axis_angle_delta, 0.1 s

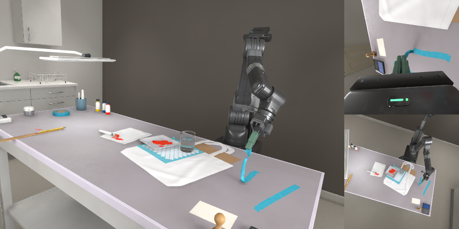R 587 244 140, 57 -14 -81, -82 -5 -57, 1. Camera 1458 490 450, -79 -57 -23, -59 80 7

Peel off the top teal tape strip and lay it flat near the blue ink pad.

position: 0.2 0.1 0.1; rotation: 0.40 0.59 -0.71 2.1; gripper: 0.0
